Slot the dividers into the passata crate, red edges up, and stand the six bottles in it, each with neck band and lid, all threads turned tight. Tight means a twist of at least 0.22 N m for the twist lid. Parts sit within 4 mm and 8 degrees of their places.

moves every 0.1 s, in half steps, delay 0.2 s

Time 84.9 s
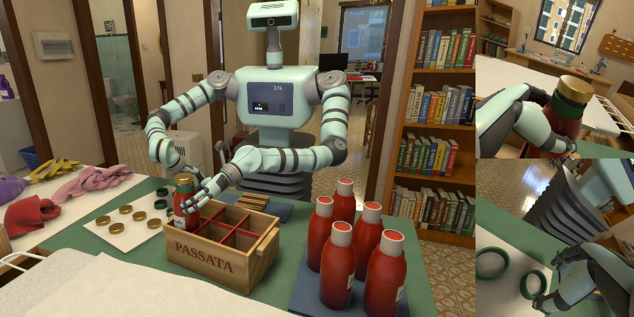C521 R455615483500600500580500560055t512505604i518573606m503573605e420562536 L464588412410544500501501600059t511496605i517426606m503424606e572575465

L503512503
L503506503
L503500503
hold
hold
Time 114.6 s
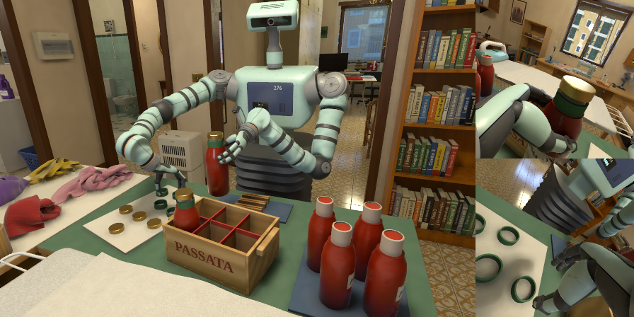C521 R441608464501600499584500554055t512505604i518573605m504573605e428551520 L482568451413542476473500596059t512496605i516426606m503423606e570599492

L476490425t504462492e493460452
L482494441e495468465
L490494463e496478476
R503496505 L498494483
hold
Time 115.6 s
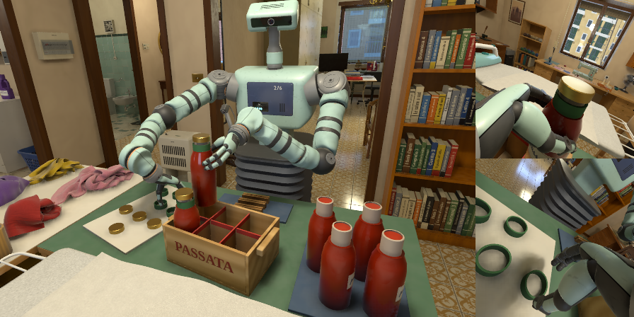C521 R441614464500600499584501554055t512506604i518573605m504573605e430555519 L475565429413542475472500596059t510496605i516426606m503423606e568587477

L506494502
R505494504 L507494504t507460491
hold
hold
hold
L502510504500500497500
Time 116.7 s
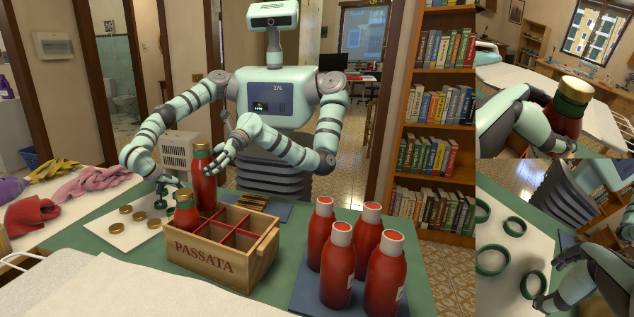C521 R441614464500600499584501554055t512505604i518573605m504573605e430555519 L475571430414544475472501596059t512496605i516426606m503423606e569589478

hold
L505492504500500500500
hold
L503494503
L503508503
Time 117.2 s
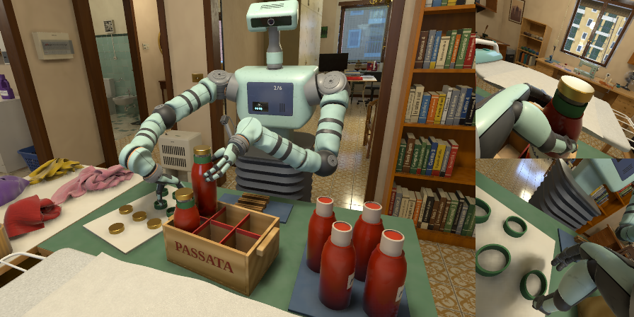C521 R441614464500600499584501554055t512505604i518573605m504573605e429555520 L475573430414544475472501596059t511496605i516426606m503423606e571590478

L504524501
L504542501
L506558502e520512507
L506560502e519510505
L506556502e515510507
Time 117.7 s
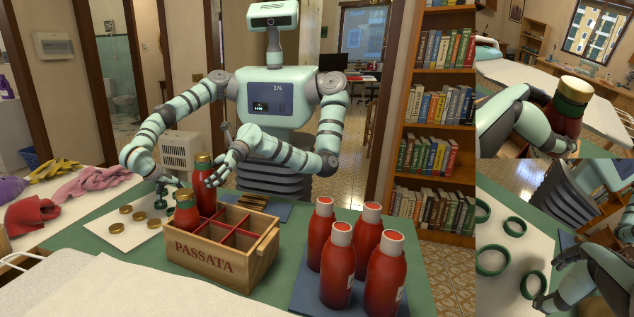C521 R441614464500600499584501554055t512505604i518573605m504573605e430555519 L475580430414544475472501596059t512496605i516426606m503423606e572591480

L503542503
L503528503
L505514504
L505506504
hold
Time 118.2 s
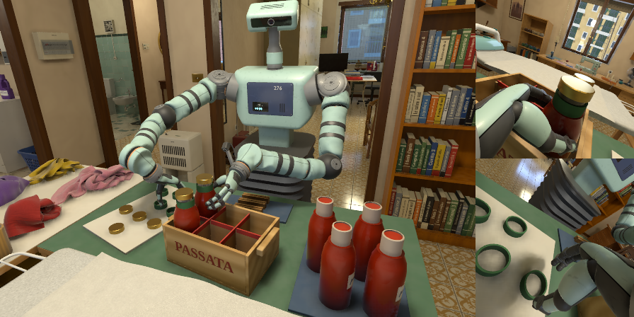C521 R441614464500600499584501554055t512505604i518573605m504573605e429555520 L475595430414544475472501596059t511496605i516426606m503423606e576594482

L503496503
hold
hold
L503498503t502479498i501512500m500508499
Lt499500500i499500500m500501500
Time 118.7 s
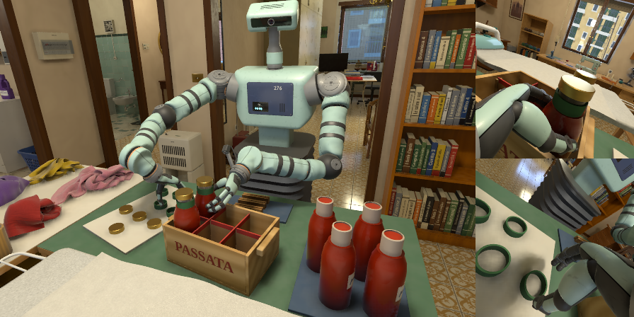C521 R441614464500600499584501554055t512505604i518573605m504573605e429555519 L475596430414544475472501596059t512496605i516426606m503423606e576595483

L503496503t500501500i500499500m500499500
Lt500501500i499499500m500498500
Lt500501500i500498500m500498500
Lt500502500i500498500m500497500
Lt500509499i501491500m500492500
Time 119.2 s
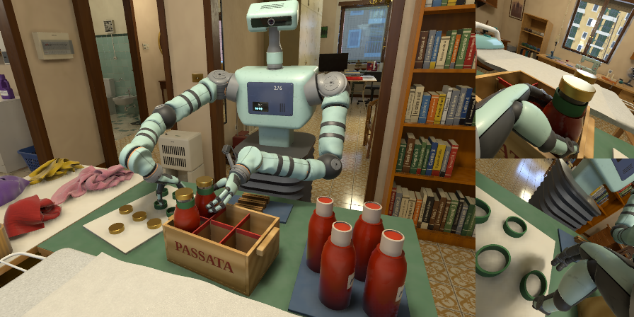C521 R441614464500600499584501554055t512505604i518573605m504573605e430555519 L475596430414544475472501596064t512498605i516423606m503421606e576595483

Li501490499m501492499
Lt500505499i501494499m501495499
Lt500501500i501500500m501500499
Li501502500m500503500
hold
Lt501499500
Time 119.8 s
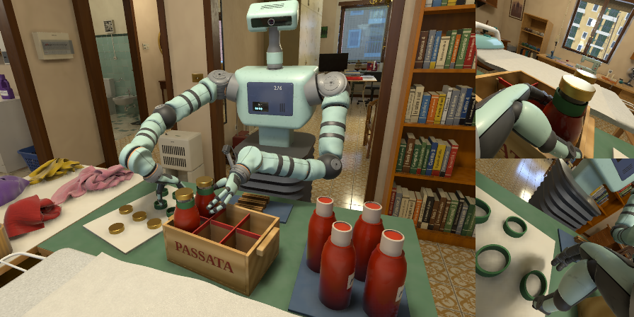C521 R441614464500600499584501554055t512505604i518573605m504573605e430555519 L475596430414544475472501596079t512506604i517416606m504413605e576595483

hold
Li500495498
Li500495498
Li500494497
Li500497499
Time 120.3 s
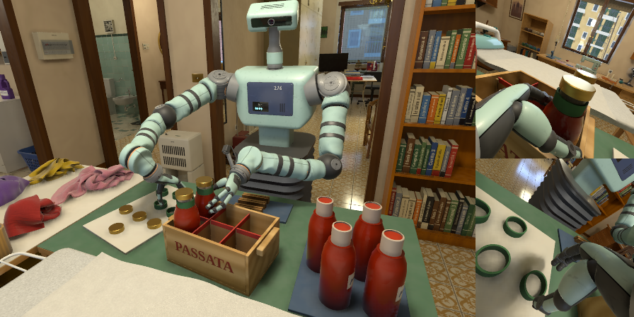C521 R441614464500600499584501554055t512505604i518573605m504573605e430555519 L475596430414544475472501596075t513505604i518419607m503416605e576595483

L510490503t500500501i500498499
L525476508i500499499
L539462512i500498499
L551452514500502500500e538500492
L565446510500506500500e555494484
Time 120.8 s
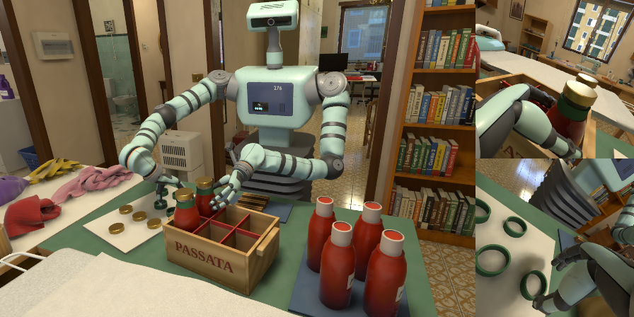C521 R441614464500600499584501554055t512506604i518573605m504573605e430555519 L479593431414544475472501596076t513506605i517420607m503416605e578595483

L584444500500514500500e583484475
L600446490500520503500e609470469
L612448481500522503500e629454470
L619452476500518503500e633442478
L622460469e627436494
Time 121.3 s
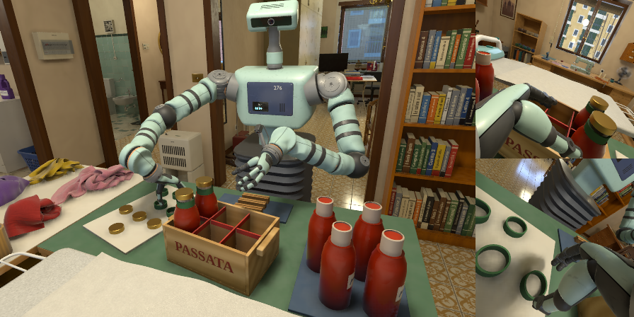C521 R441614464500600499584501554055t512505604i518573605m504573605e430555519 L500580431411543485483500599075t513505605i517420607m503416605e598593479

L621470461500498500500e614440509
L618480452500490500500e594448521
L613490449500482500500e577460530
L610494446500476500500e560470532
L610496443500474500500e550476531
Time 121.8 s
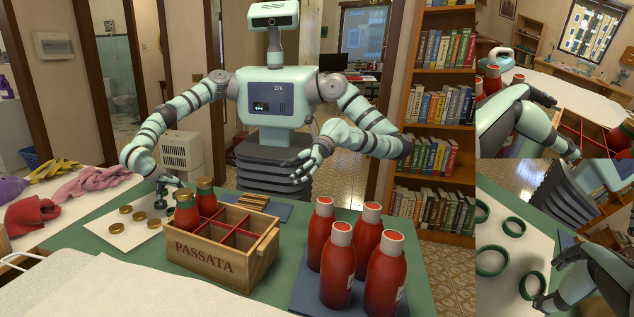C521 R441614464500600499584501554055t512505604i518573605m504573605e430555519 L533572420411543485484500599075t513505605i517420607m503416605e631577479

L610498443500472500500e543478530
L609500445500472500500e535480527
L609502445498474499500e529486524
L600512448498476499500e519496521
L581528459500478500500e507508519
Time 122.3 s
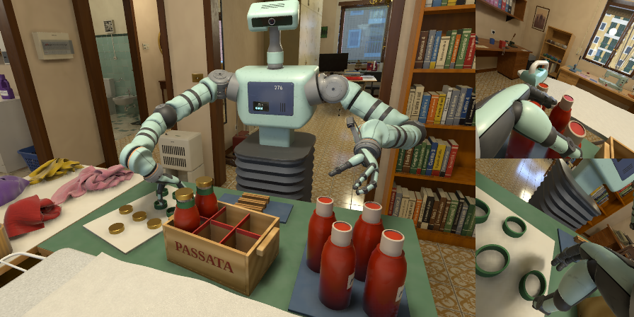C521 R441614464500600499584501554055t512506604i518573605m504573605e430555519 L564572404417543465461500592075t513505605i517420607m503416605e645569488

L554538472500484500500
L526542488
L510534498500496500500
L502514501
hold
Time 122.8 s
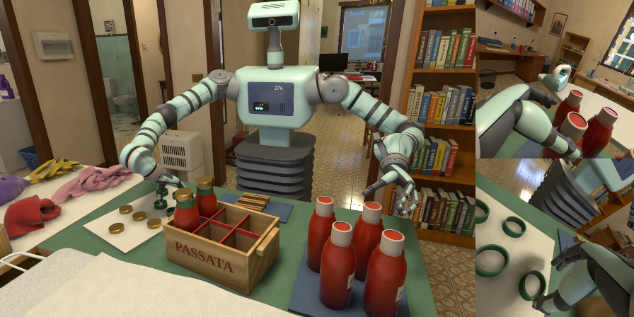C521 R441614464500600499584501554055t512506604i518573605m504573605e430555519 L580581395422543454449500586075t513505605i517420607m503416605e648571493

hold
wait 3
L496496502i500497499
hold
hold
hold
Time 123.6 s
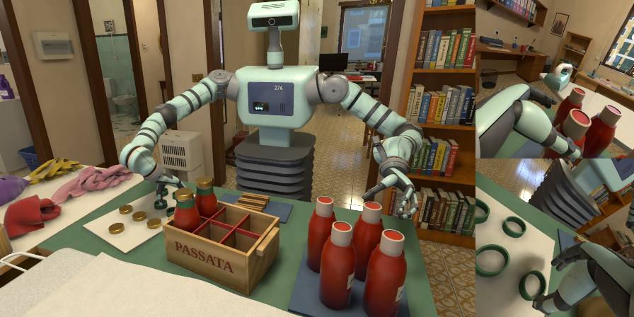C521 R441614464500600499584501554055t512505604i518573605m504573605e430555519 L580582395422543454449500586075t513505605i517419607m503416605e647573494

R499510504501498498500 L491512498
R497522503 L482532493
R497530503503500500500 L475544489
R499534504 L473546488
R499530504 L478542489
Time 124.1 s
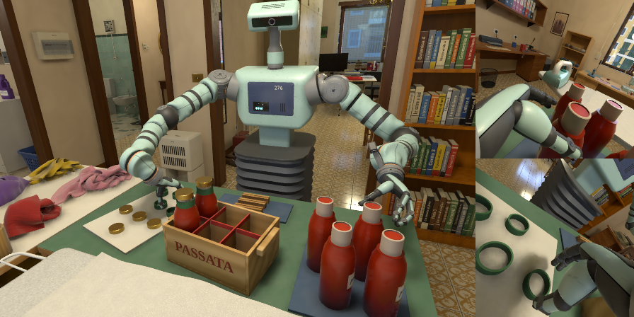C521 R441618464500600500584500555055t512505604i518573605m504573605e432556518 L578587393422543454449500586075t513505605i517420607m503416605e644576493

R500524503 L482532493497500500500
R502512504 L488518498
hold
R499496504 Li501495498
Li501495498
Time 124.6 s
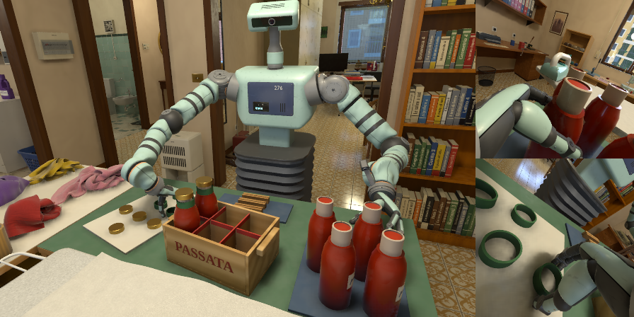C521 R441625464500600501584499555055t512506604i518573605m504573605e436559516 L573597390422542453449500586075t513505605i517419607m503416605e637584492

Rt500504501i500498500m500497500 Lt500499500m500503500
Rt500506501i500495500m500495500 Lt500493500i500502499m500508500
Rt500506500m500495500 Lt500490500i500506499m500512500
Ri500495500m500495500 Lt500490500m500512500
Rt500503500i500496500m500496500 L500496503t500494500i500491498m500499500
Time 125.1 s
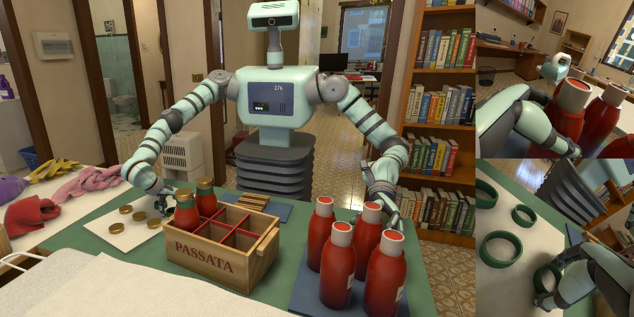C521 R441625464500600501584499555048t513509605i518570605m504570605e436559516 L573597390422542453449500586068t513501605i518420607m503421605e637584492

Rt500506499i500495499m500498499 Lt500488501i500499501m500505500
Rt502523495i500486497m500494498 Lt501471497i499513502m500511498
Rt503536489i499478495m500489497 Lt502459492i499528501m500517497
Ri499478495 Li499522500m500517497
Rt503529491m500488497 Lt502459491i500520500m501517498
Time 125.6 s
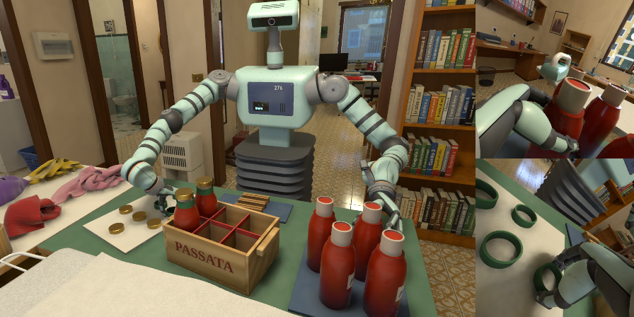C521 R441625464500600501584499555039t513514604i518566605m504566605e436559516 L573597391422542453449500586060t513496605i517423608m503423605e637584492

Rt502521495i500484497m500492499 L499494504t502458490i500518499
Rt501513497i500489498m500495499 L499480504t502457490m501515498
Rt501509499i500493499m500497500 L499458502i499517499e513476485
Rt500506499i500495500m500498500 L499430502m500518497
Rt500504500i500496500m500499500 L499408507t507461491m500520497
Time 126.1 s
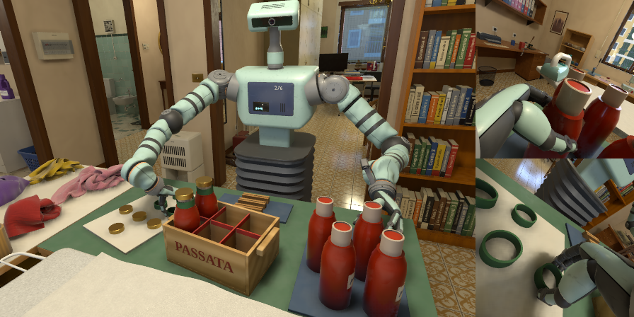C521 R441625464500600501584499555035t513516604i518564605m503564605e436559516 L573595390422542453449500586058t510495605i517426607m503423605e637583492

Rt500504500i500497500 L498392509
Rt500503500i500498500m500499500 L495386509
Rt500503500i500499500 L489384509500502500500e514438465
Rt500502500 L484386513e509436464
Rm500499500 L475390521e501444464
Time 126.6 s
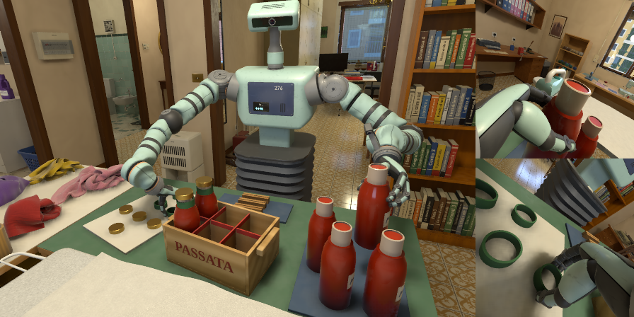C521 R441625464500600501584499555039t512513605i518565606m503565605e435559516 L572570391422542453449500586059t510494605i517424607m502422605e642572486

L466398529498504499500e494454466
Rt501502500i500499500 L455420535t507461491i500520500e487468469
L447444542499506502500e482480472
L436468548499506502500
Rt500503499 L427484554500506500500
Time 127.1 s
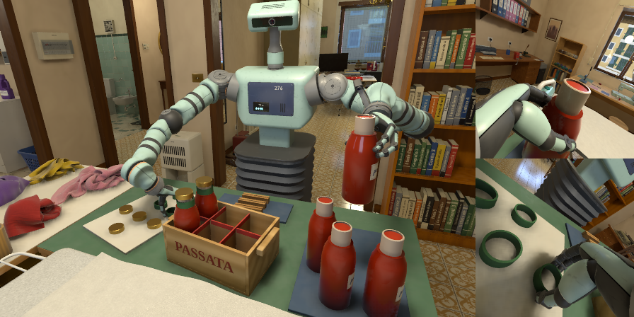C521 R441625464500600501584499555040t513512605i518566606m503565606e435559516 L563546397421543455451500587059t511494605i517424607m502422605e643558477

Rt500506499i499497499 L416492560500508500500
Rt500509498i499495499m500498499 L412494565500510500500
Rt500509499 L411492566500510500500
Rt500509499i500494499 L411492566500508500500
Rm501497499 L411494566500508500500e401546472
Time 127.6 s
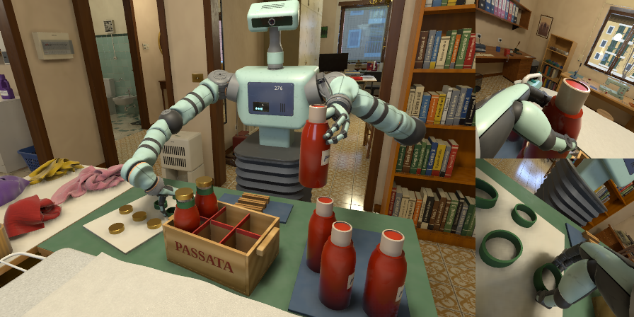C521 R441625464500600501584499555039t513513604i517565605m503565605e436559516 L541544412418543461457500590059t512494605i517424607m502423605e631560469

L411494566500510500500e378570487
L411494563499510502500e365574502
Rt500507499i500496500m500498500 L412494565499508502500e358570517
R502496504 L411492566500508500500e358558533
R502496504t500506500 L411492566500508500500e369542542
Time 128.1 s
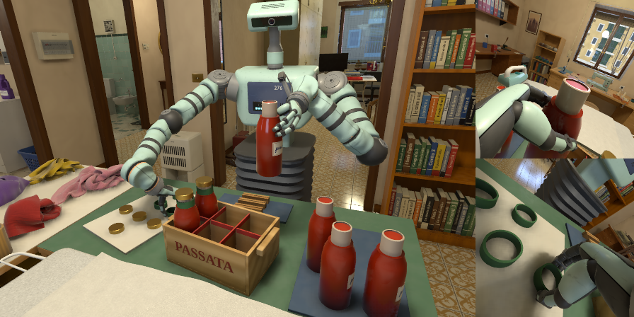C521 R441625464500600501584499555038t513514604i518565605m504564605e436559516 L516544430416542467464500593059t512494605i517424607m502423605e602574463

L415494565502508501500e397520536
R503492505t500504500i500497500m500498500 L423498561502508501500e427504522
R503476505m500499500 L434508551500506500500e456498513
R505454504t500503500i500498500 L447526542500506500500
R509428502500492500500t500502500 L456550537
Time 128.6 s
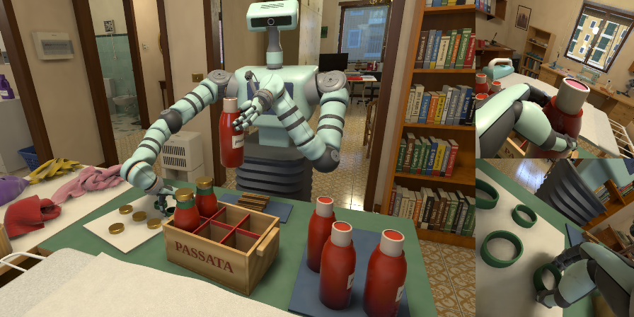C521 R441624464500600501584499555039t512513605i518565606m504565605e436558516 L492544446414543473470500595059t513494605i517424607m502423605e570584473

R516410500500480500500i500498500m500499500 L464574530499504502500e525520508
R528406497500460500500 L476590522e542524506
R541412495500440500500 L488600514502504501500e542536525
R548424493500428500500 L495604509e540544539
R550432493500424500500 L499602507e538542542
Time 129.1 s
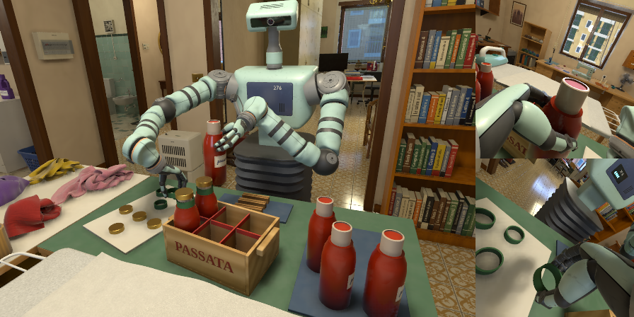C521 R444603463500600500569500572040t512513605i518566606m504565606e431548516 L481564454413542475473500596059t513494605i517424607m502423605e571588477

R550436493500422500500 L502594504e534538544
R548436493500422500500 L505584504e529526534
R549436494500422500500 L505566504e522518526
R550438493500422500500 L504546501e512516526
R550438493500422500500t501503499 L503528503
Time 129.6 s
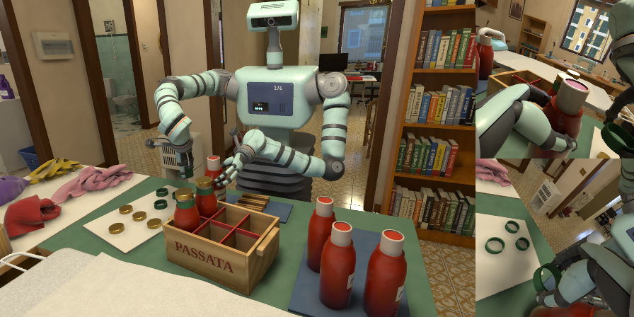C521 R457585460500600500502500600040t512512605i518566606m504565606e442528506 L480591455412542477474500597059t512494605i517424607m502423605e581599488

R548436493500424500500 L503516503
R548436493501424498500 L503504503
R548440493500424500500t501507499i499496499m500498499e537444502
R545454493500428500500t501509499i499495499m500497499e526458506 Lt504461491i500520500m502519497
R539472494500438500500e519476503
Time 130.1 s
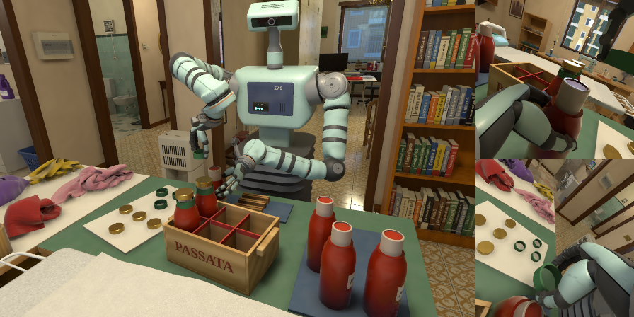C521 R470569457501600500434500575040t513512604i518566606m504565606e454509503 L480598455412542477474500597059t512494605i517424607m502423605e583601492

R527504496500454500500t500509499i500495499
R518528497500470500500i500494499
R510538501500484500500
R503536503
R502522504498500499500
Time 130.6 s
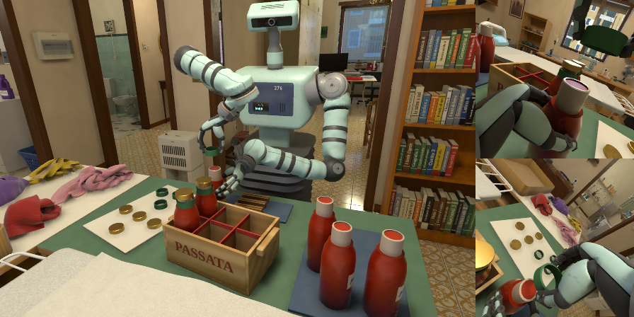C521 R478569455500600501407500537038t513514604i518565605m504565605e458504503 L480598455412542477474499597059t512494605i517424607m503423605e583602492

hold
R500496503
Rt500507500i500495500
R502498501i500496500
R504512501499500504500m500498500
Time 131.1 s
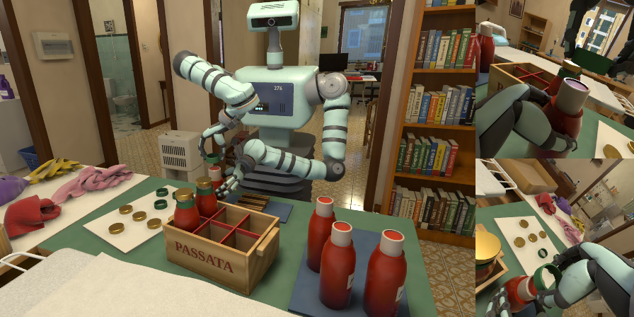C521 R479573455500600500407500536038t513514604i518565605m504564605e458508502 L480598455412542477474499597059t512494605i517424607m503423605e583602492

R507524501498500509500t500505500i500497500
R507524501t500504500m500499500
R504518501500500503500t500503500i500498500
R500514503t500502500
R500512503
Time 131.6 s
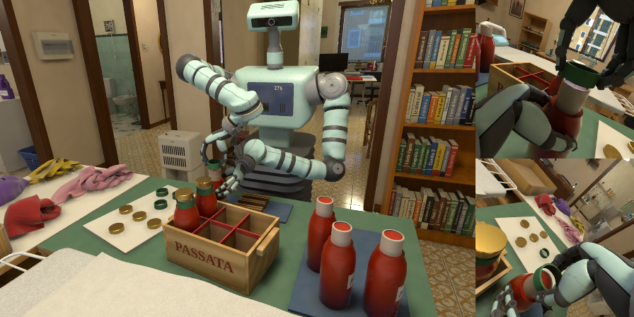C521 R480578454496600500407497536039t513513605i518565606m503565605e460510500 L480598455412542477474499597059t512494605i517424607m503423605e583602492

R500506503i500499500
Rm500499500
hold
Rt500502500
Rm500499500
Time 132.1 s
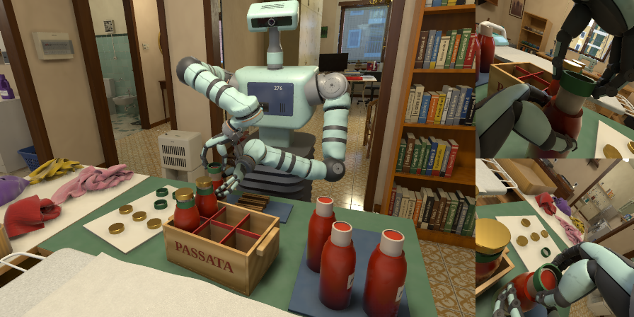C521 R479581454496600500407496536040t512513605i518566606m503565605e460513500 L480598455412542477474499597059t512494605i517424607m503423605e583602492

Rt500502499
hold
R497498503
Rt501505499i500497499
Rt501510499i500494499m500497499
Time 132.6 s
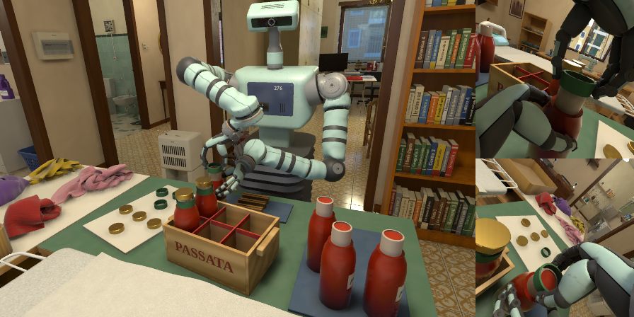C521 R479581454496600500407496536040t512512604i518566606m503565606e460513500 L480598455412542477474499597059t512494605i517424607m503423605e583602492

hold
hold
R503512503
R500526503t501507499
R500528503t501506500i499496500
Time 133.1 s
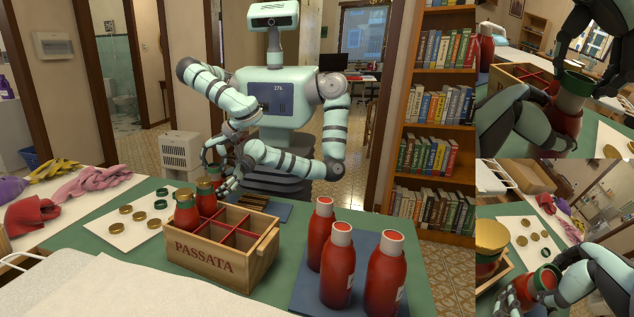C521 R479581454496600500407496536038t512514604i518565605m503565605e460513500 L480598455412542477474499597059t512494605i517424607m503423605e583602492

R502522501t501505500m500498500
R500512503
R500502503t501504500i500497500
Rt501503500m501499500
Ri500498500
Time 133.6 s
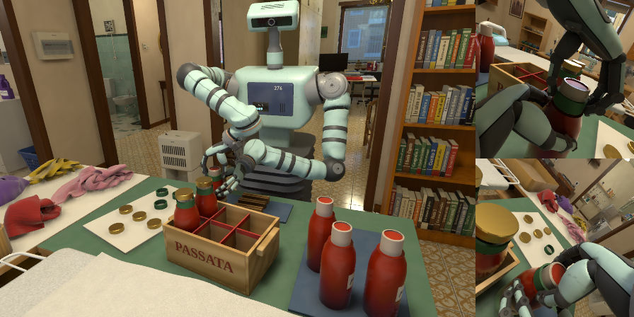C521 R479587454496600500407496536039t512513605i517565606m503565605e460517499 L480598455412542477474499597059t512494605i517424607m503423605e583602492

Rt500502500m500499500
Rt500501500i500499500
R500494503t500499500i500501500m499500500
Rt500499500m500501500
R502492501t500498500i500502500m500502500
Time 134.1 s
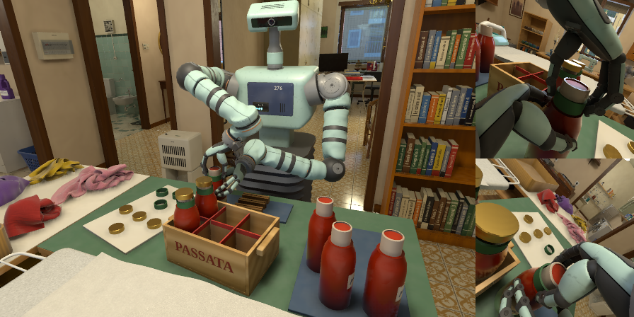C521 R479587454496600500407496536040t512513605i518566606m503565606e460517499 L480598455412542477474499597059t512494605i517424607m503423605e583602492

R502478501t500498500i500503500m500503500
R500458503t500495500i500506500m500506500
R497442503500498500500t500495500m500506500e496470507
R490436502500494500500
R473454501500486500500
